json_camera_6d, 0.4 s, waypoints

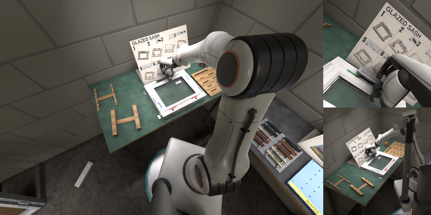R 31 -226 851, -1 48 88, -49 -76 42, 5, tips 25 48 154, 25 84 156, 9 64 89, -14 61 80, -31 60 72. Base. Camera 698, 0 -48 -87
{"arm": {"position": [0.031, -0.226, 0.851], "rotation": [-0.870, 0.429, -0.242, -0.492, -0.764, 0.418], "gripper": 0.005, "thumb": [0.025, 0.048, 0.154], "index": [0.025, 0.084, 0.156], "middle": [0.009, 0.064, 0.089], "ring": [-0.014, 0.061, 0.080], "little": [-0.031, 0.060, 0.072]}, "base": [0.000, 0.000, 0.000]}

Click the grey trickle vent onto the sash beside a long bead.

{"arm": {"position": [0.031, -0.221, 0.863], "rotation": [-0.870, 0.429, -0.242, -0.493, -0.764, 0.417], "gripper": 0.000, "thumb": [0.026, 0.054, 0.151], "index": [0.027, 0.077, 0.153], "middle": [0.009, 0.064, 0.089], "ring": [-0.014, 0.061, 0.079], "little": [-0.030, 0.059, 0.072]}, "base": [0.000, 0.000, 0.000]}
